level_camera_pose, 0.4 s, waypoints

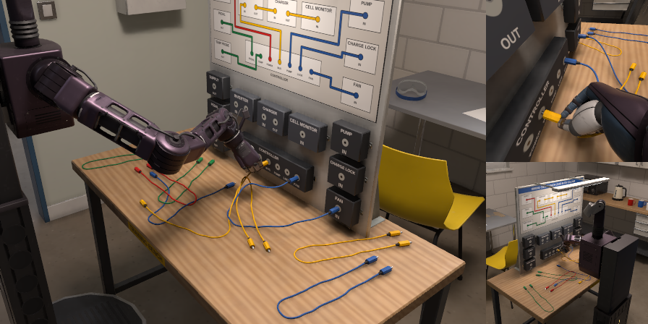R 48 666 1310, 32 74 59, 53 37 -76, 0, tips 12 34 104, 13 49 106, 6 36 62, -9 34 55, -18 33 50. Base. Camera 1568, 0 45 89, 100 0 0
R512667578532574559553537424000t500500500i500500500m500500500r500500500l500500500 B500500500

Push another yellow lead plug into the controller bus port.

R514666579532574559553537424000t503512495i503482494m500500496r500500497l501500498
